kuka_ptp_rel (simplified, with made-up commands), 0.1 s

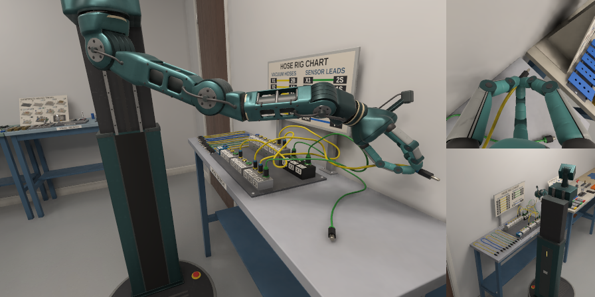R joints -50 60 34 38 -37 85, 571 596 1023, 64 38 -67, 37 -91 -16, 1, tips 0 -10 152, 5 3 150, -9 5 152. Torso joints 686. Base. Camera 870 56 1230, -90 31 -30, 34 94 -6

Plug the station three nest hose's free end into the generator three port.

PTP_REL {A1 0.00, A2 0.09, A3 -0.15, A4 0.05, A5 0.04, A6 -0.06}
GRIP(0.0)
SET_torso({t1 -10.0})
